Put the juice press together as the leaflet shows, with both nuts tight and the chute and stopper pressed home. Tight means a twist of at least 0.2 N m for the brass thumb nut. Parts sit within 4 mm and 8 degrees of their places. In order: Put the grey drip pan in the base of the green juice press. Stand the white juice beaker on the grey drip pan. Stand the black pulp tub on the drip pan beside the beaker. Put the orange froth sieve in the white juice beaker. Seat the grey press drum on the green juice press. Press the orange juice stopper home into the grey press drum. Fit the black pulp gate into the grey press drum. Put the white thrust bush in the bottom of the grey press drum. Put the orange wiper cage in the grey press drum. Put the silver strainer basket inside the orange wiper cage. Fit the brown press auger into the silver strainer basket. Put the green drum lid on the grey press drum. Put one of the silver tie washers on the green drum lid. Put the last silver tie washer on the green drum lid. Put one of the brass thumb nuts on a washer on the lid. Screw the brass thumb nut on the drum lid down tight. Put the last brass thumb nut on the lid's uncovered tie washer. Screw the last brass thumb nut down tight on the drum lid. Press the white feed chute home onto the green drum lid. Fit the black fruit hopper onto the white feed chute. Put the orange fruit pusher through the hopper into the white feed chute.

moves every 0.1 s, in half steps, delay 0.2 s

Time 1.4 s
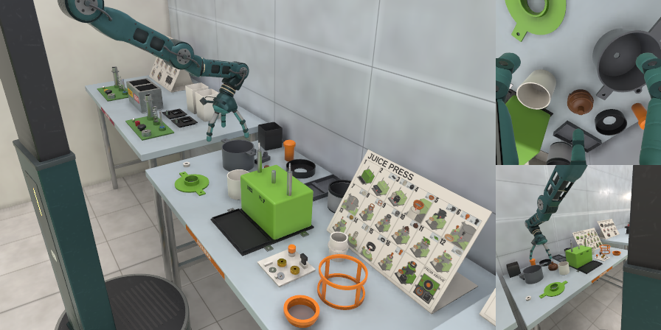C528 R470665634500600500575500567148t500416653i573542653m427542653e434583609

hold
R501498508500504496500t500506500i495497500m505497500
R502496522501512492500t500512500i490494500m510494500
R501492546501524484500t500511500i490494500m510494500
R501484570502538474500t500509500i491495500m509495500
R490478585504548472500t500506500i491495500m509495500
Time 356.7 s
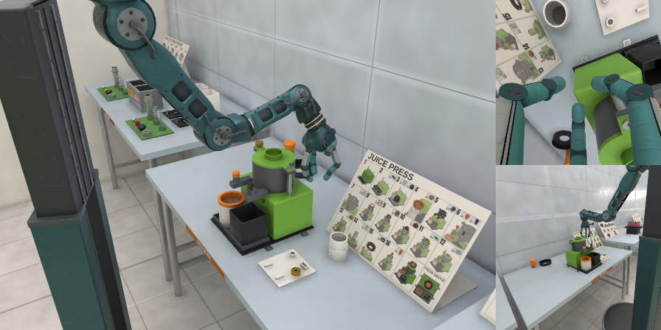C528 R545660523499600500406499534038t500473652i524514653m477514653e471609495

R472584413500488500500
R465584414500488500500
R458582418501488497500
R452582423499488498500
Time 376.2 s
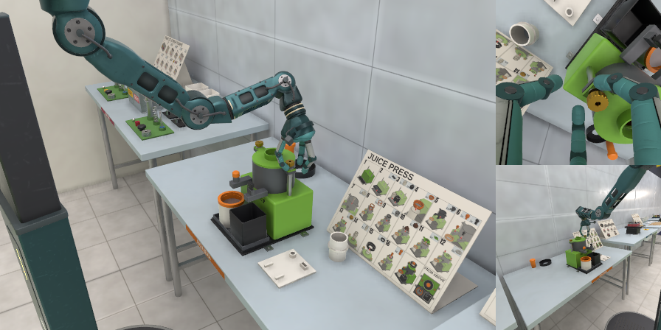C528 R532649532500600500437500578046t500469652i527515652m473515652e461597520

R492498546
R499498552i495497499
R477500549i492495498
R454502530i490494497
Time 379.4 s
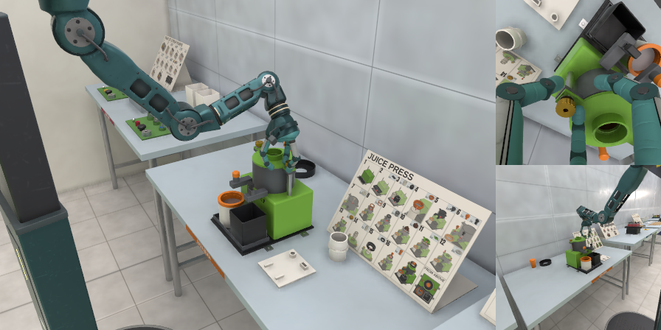C528 R521649532499600501436499577047t500470652i527516652m470517653e453605518

R548500495m508495498
R547498527m508495498
R518498541m502499499
R490500542
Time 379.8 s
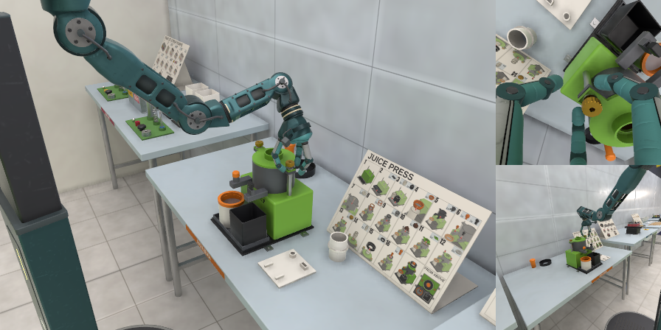C528 R531649531499600500437499578046t500469653i527516652m473516653e461597519

R492500546m499501500
R499498552i495497500
R480498545i492495499
R455502528i491495499
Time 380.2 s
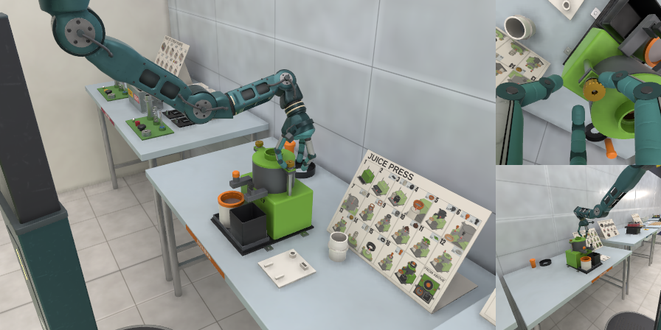C528 R530649538499600500437499578051t500469653i534520654m474515652e462595524

R456502494i498499499
R469498472
R464500470
R457502476t500506498i501501500
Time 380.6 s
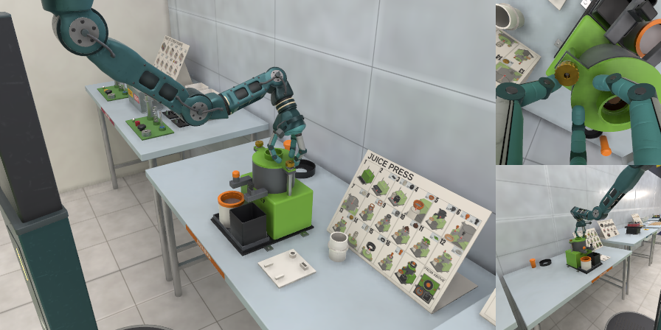C528 R525649543501600501437500577047t500465654i526515652m473515652e455602523

R472500460t500508498
R499500448t500508498
R526500465t500501499
R539502486t500499500
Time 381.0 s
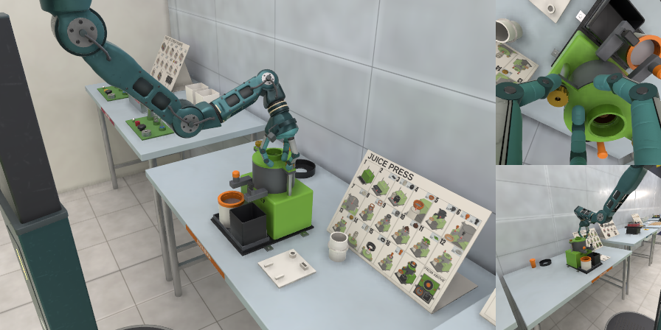C528 R518649534500600500437500578045t500469652i527515652m473515652e451607518

R545500480
R541502474
R546500494m508495499
R547498527m508495498
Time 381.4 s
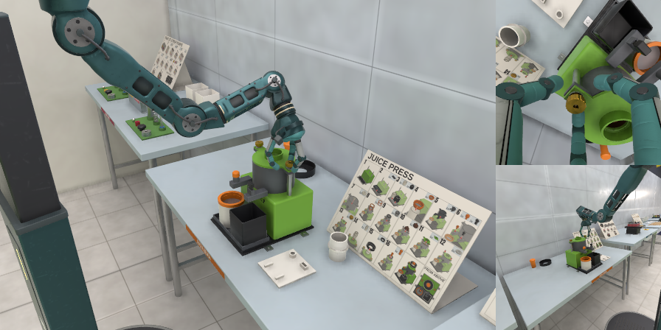C528 R526649531500600500436499577051t500469652i527515652m466519653e456603517

R518496543m503499499
R490500544m499500500
R494500546
R499498550
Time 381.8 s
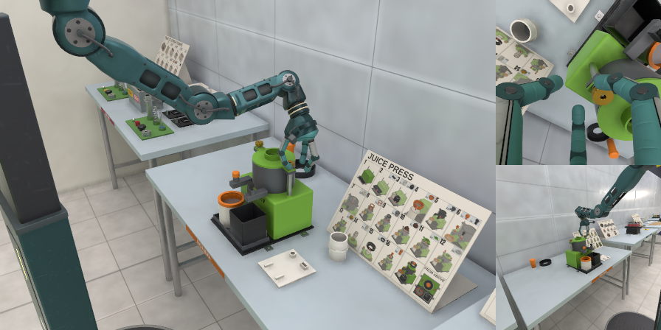C528 R532649534499600499437500578046t500469652i529517653m475515652e461597521

R478500545i492495498
R455502528i491495498
R456502494i497499499
R469498472i500500501
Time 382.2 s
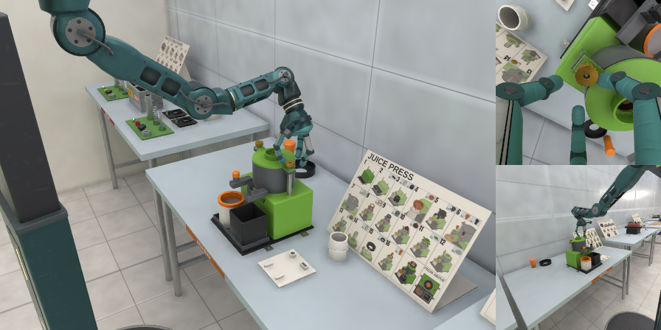C528 R527649544500600500437500578046t500469652i528516652m473516652e458598525

R464500470t500501500i501501501
R457502476t500506499
R472500460t500508499
R499500448t500508498
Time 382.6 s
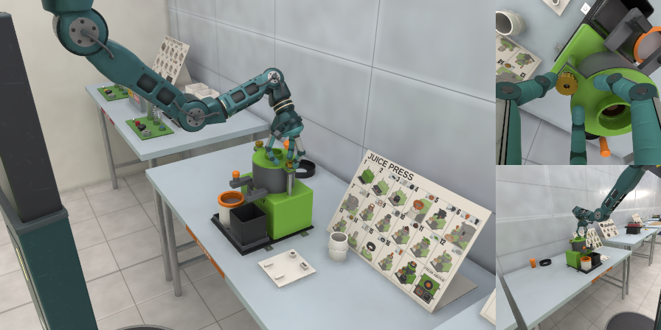C528 R521649539500600500437500578050t500463654i527515653m473516652e452605521

R526502465t500501499
R539502486t500499500
R543500480
R538502472m505497499
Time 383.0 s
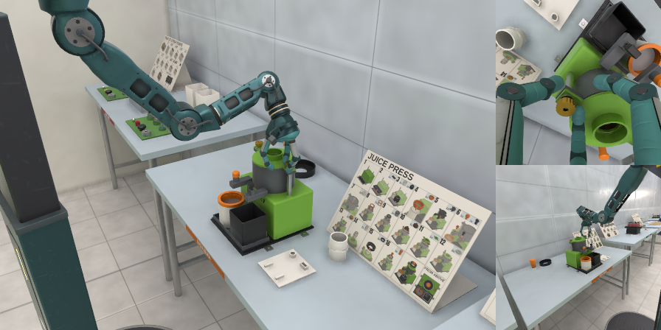C528 R521649532499600501436499577047t500470652i527515653m470517653e453605518

R533500484m508495498
R526498503m509495498
R515498513m504498499
Rm500500501
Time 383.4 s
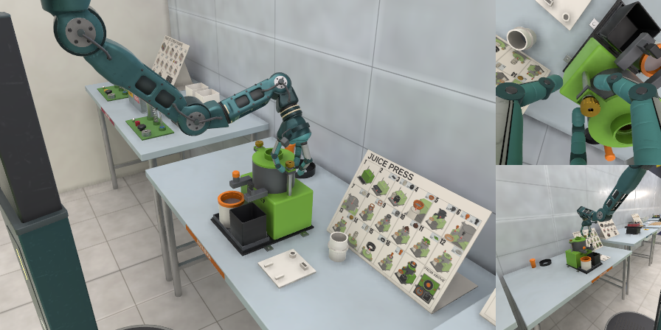C528 R529649529499600500437499578046t500469652i527515653m472516652e459601518

Rm499501501
hold
R502500500
R514500509
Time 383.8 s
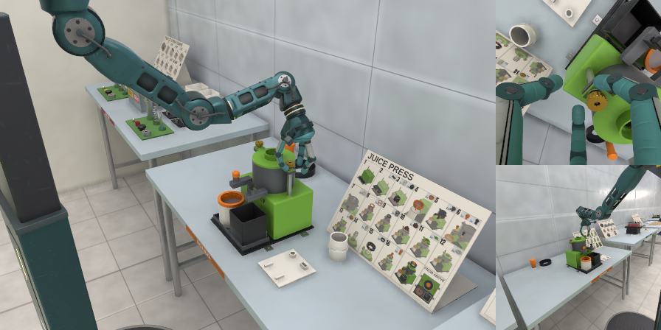C528 R530649531500600500437500578046t500469652i527515653m473515653e459600518

R519498521
R504498530
R488500535
R494500546i499499499
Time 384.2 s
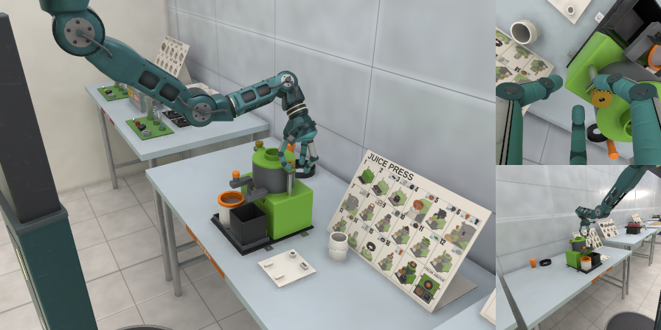C528 R533649533499600500437500578046t500469652i528516653m473515653e462596520

R499500550i495497498
R478500545i491495498
R455502528i491495497
R456502496i497498499
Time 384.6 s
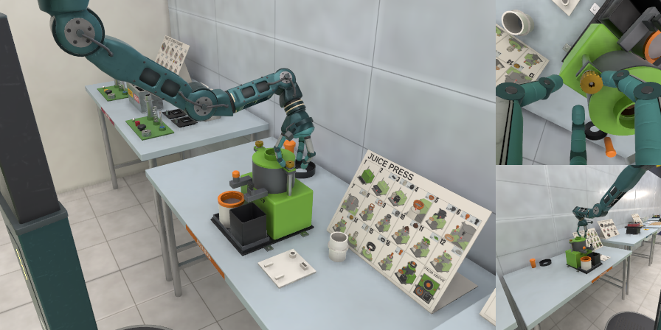C528 R530649541500600500437500577049t500469652i531518653m473515653e460596525

R469498472i501500500
R464500470
R455500476
R472500462t500508498
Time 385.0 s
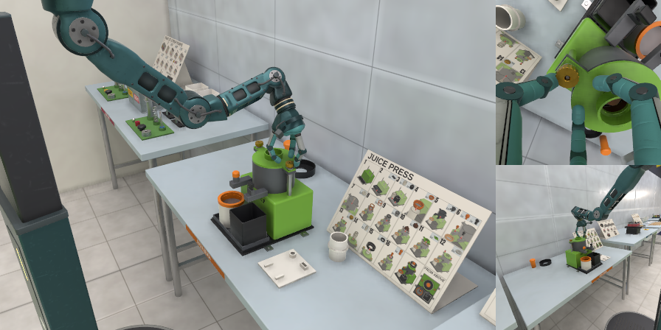C528 R523649541501600500437500577049t500463654i526515652m473515653e453603522

R501500448t500508498
R526502463t500502500
R539502486t500499501
R543500480
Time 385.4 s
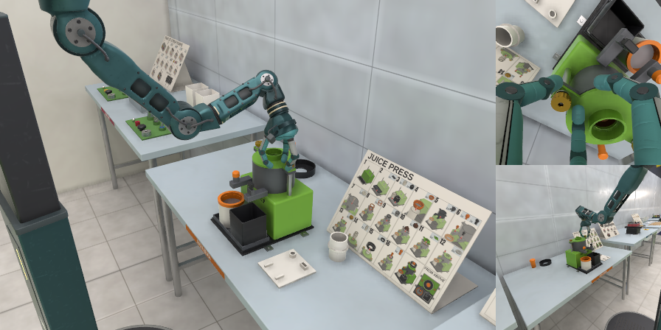C528 R519649532500600500437500578045t500471652i527516652m473516653e452606517

R541502474m505497498
R546502494t500499500m508495498
R547498527m508495497
R518496541m502499500
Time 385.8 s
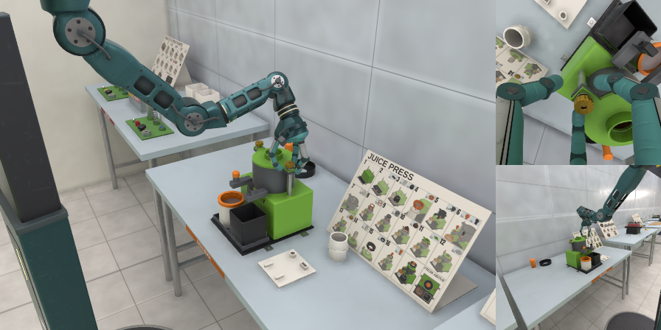C528 R528650530499600500437499578048t500469653i527516652m470517653e458601518

R492498542m499500500
R494500546
R499500552
R478500547i492495499
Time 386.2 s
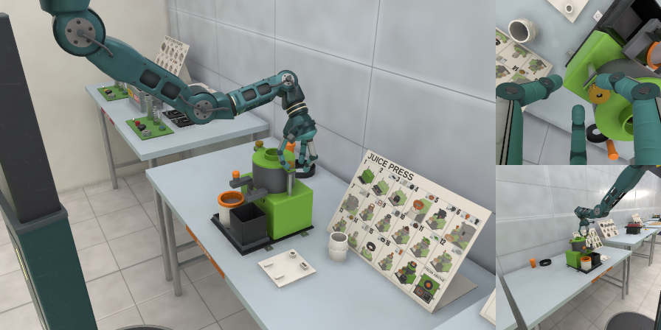C528 R531649536499600500437499578050t500468653i533519653m474515652e461596522

R454502530i491495498
R456502494i497498500
R470498470i499500500
R464500468i501501500
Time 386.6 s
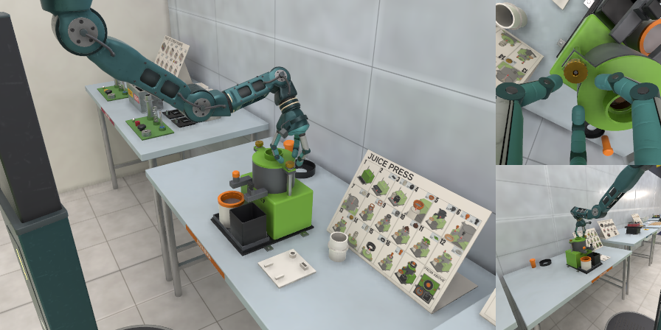C528 R525650544500600500437500578046t500468653i526515652m473516652e456600524

R455502474t500505498
R470500458t500508498
R497498448t500508498
R524500465t500502499
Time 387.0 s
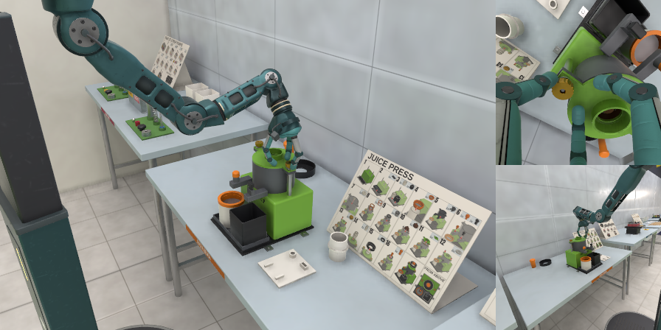C528 R519649538500600500437500577048t500466653i527515652m473516652e451606519

R541502486t500499500
R545500480
R546500470
R539502482m508496499
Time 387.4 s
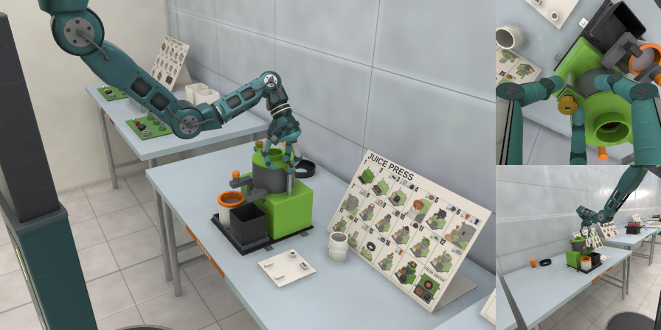C528 R522649533499600501436499577049t500470652i527516652m469518653e454604517

R526500507m509495498
R496498536
R472498547500496498500m501500500
R476498533500482498500
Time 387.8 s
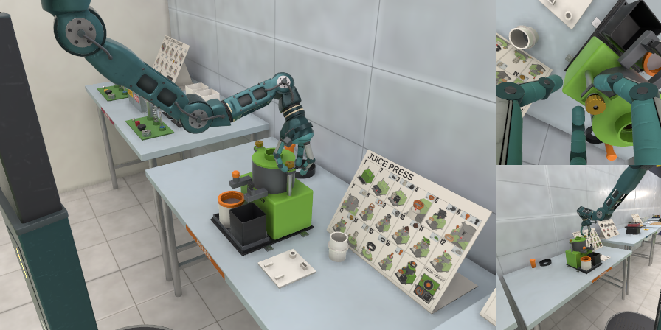C528 R530649531499600501437499578045t500469652i527516652m474515652e458600519

R492502510500462500500
R502502498500440502500m499501500
R502502494500428500500
R500502498500438500500
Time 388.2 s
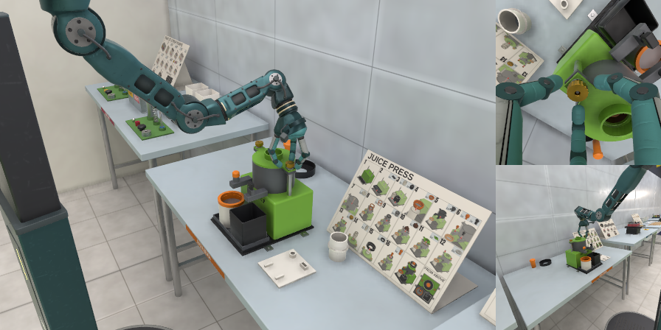C528 R525649537499600500423500563046t500469652i527516652m474515652e454605518

R498502500500456500500
R500500502500476498500
hold
hold
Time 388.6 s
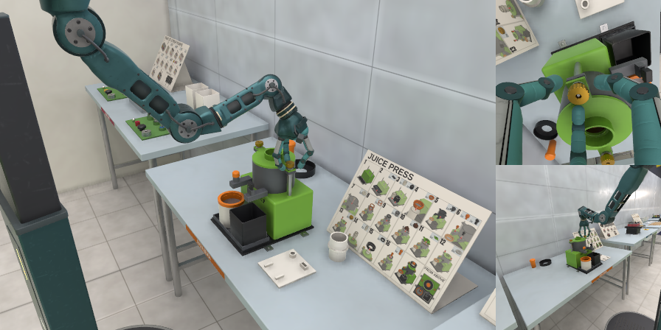C528 R526650536499600499404500527046t500469652i527516652m473516652e450608515

hold
Rt500504500i496498500m504498500
hold
Rm504498500
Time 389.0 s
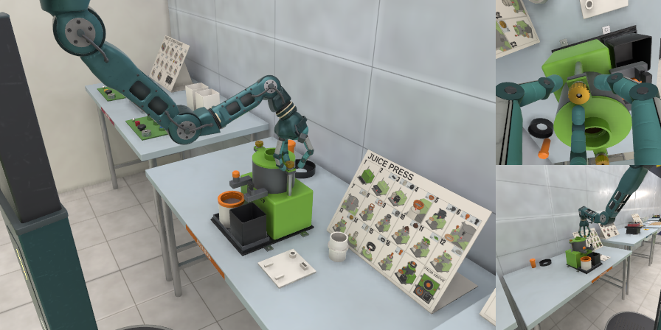C528 R526650536500600500403500526046t500469652i527515652m473516652e450608515

Rt500504500i496498500m504498500
Rt500504500i496498500m504498500
Ri496498500m504498500
Rt500504500i496498500m504498500
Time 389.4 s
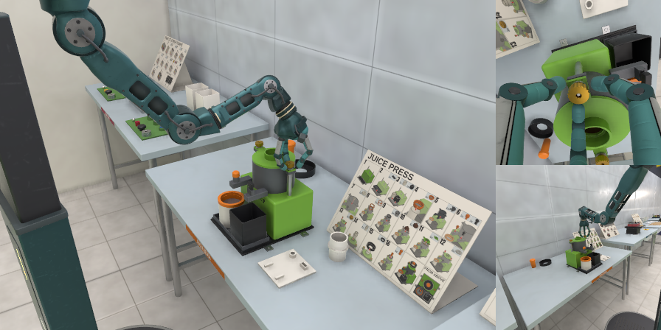C528 R526650536500600500403500526036t500474652i522513652m477513652e450608515

Rt500504500i496498500m504498500
Ri496498500m504498500
Rt500504500i496498500m504497500
Rt500504501i501500500m500500499
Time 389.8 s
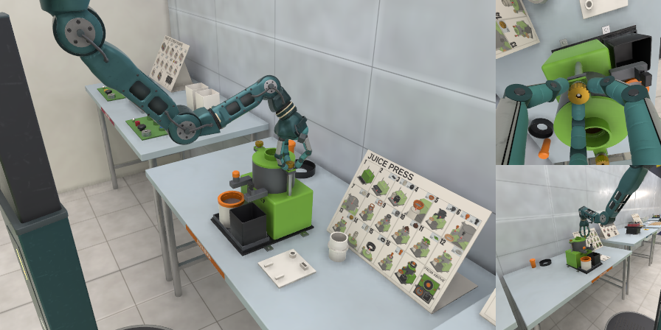C528 R526650536500600500403500526026t500479652i518510652m481511653e450608515

Rt500500499i498499499m502499499
Rt500510494i484491491m516491491
Rt500520488i472484481m529483481
Rt500526485i466481474m535480474
Ri467481475
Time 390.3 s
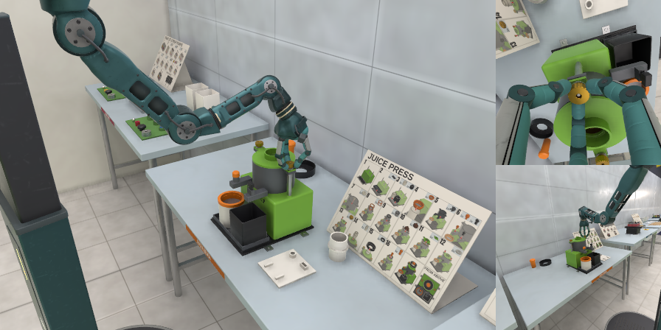C528 R526650536500600500403500526020t500482651i516509651m483510652e450608515

R500498500500508500500
R500498500500520500500
R498498502500536500500t500523486
R498498502500550500500
R500498500500558500500
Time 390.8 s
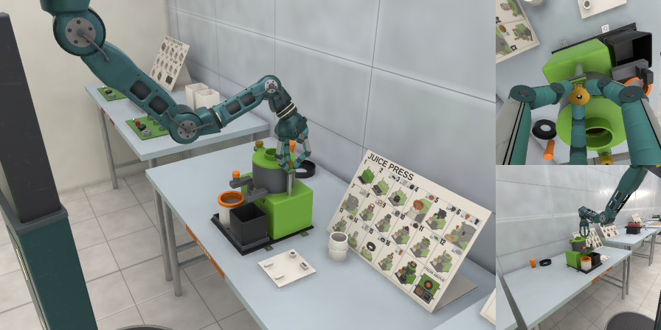C528 R526650536500600500407500536019t500483651i516509651m483510652e451607516

R500498500500560500500
R500498500500562500500
R500498500500562500500
R500498500500560500500
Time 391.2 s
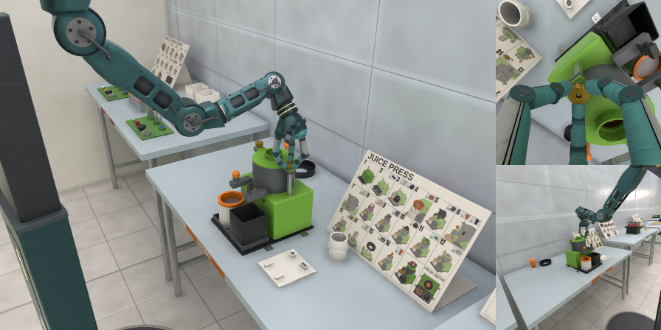C528 R526650536500600500430500571019t500483651i515509651m484509652e456602520

R500498500500560500500
R500498500500562500500
R500498500500562500500
R500498500500556500500
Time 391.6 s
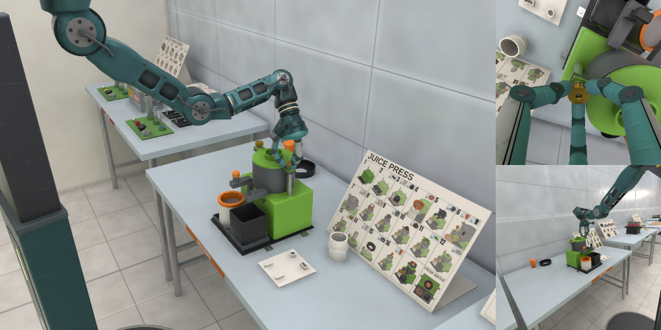C528 R526650536500600501468499595019t500483651i515509651m484509652e462595523

R500498500500544500500
R500498500500526500500
R500498500500512500500
hold
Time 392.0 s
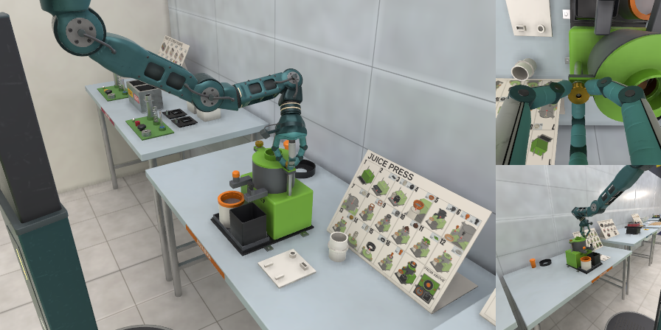C528 R526650536500600500502500600019t500483651i516509651m484509652e467588525

hold
Rt500517491i476487485m524487485
Rt500505498i492496497m508496497
Rt500499500i501500500m499500500
Rt500499500
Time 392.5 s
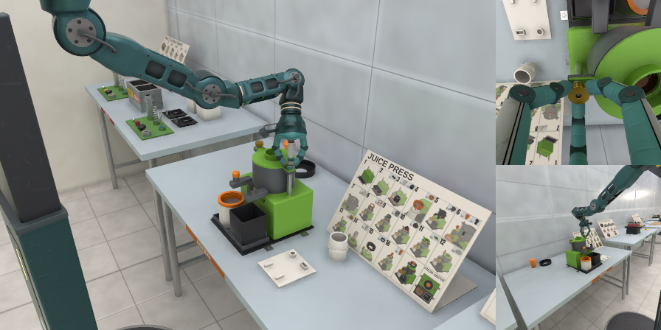C528 R526650536500600500504500600020t500482651i516509652m484509652e467587525

Rt500499499i501501499m499501499
Rt500498499i501501499m499501499
Rt500496500i503502500m497502500
Ri503502500m497502500
Rt500499500
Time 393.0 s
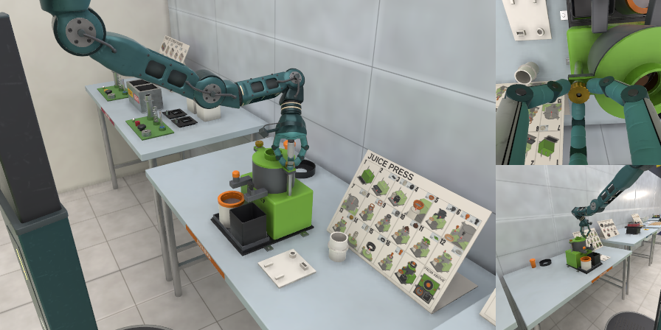C528 R526650536500600500505500600026t500479651i519511652m482511652e467587525

Rt500499501m498501500
Rt500498501i501501500m498501500
hold
Rt500498501i501501501
hold
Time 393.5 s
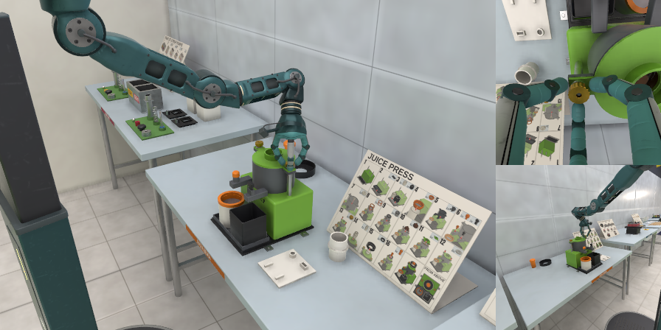C528 R526650536500600500505500600035t500475652i522513652m478513652e467587525

hold
R500490500t500496500i503502500m497502501
R500482500500498500500t500491500i508504500m492505501
R498472496500488502500t500486500i512507500m488507501
R496468494500476502500t500487500i512507500m488507500
R495470490500464500500
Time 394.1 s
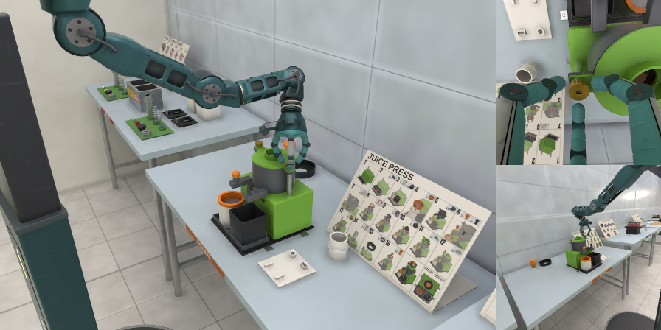C528 R526647536500600500504500600046t500468653i527516653m473515653e467588525

R493476490500458500500i504502500
R494482492498466500500
R496490494498478500500
R500496498500488500500
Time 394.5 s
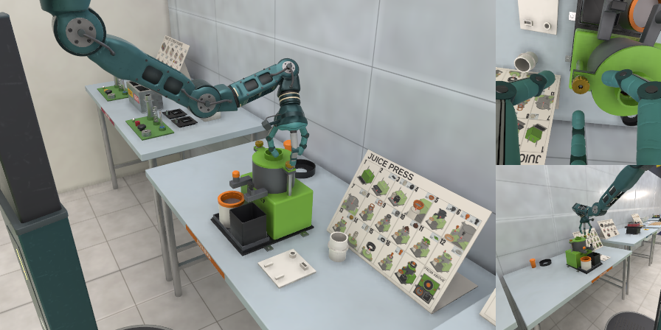C528 R524641534499600500477499597068t500458653i536521653m463521653e462595523

hold
hold
hold
B504500496
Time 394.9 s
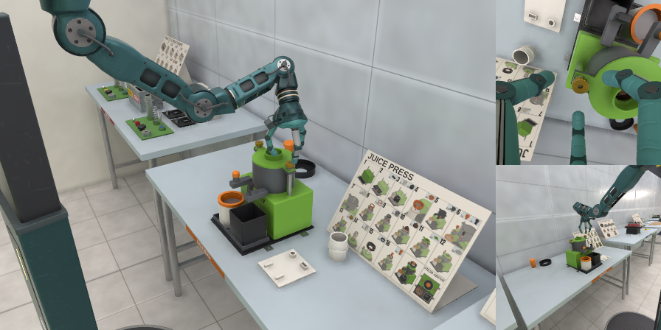C528 R524640534500600500470500595068t500458653i537521653m463521653e461596522

B515500484
B530499467
R508504502 B543498452
R512508502 B553497443
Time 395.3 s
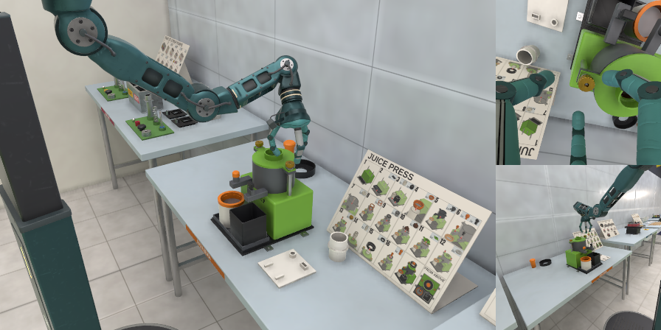C528 R530639530500600500475500597068t500458653i537521653m463521653e468596523

B557497440
B555497442
B548498448
B536498461
